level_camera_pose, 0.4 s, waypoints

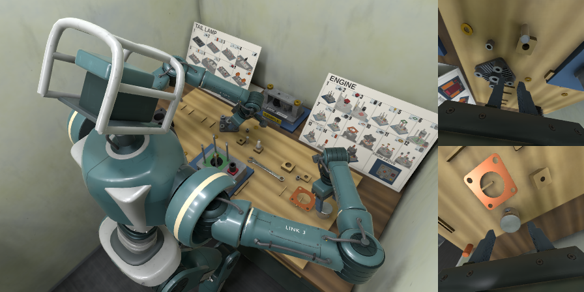R 303 857 450, 9 99 -14, 86 0 51, 64. L 4 860 833, -38 87 33, -66 0 -75, 25. Base. Camera 947, -5 77 64, 100 7 0
R576714362509599486586500551064 L501715458462587533434500425025 B500500500

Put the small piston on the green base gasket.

R576723362509598485585500553064
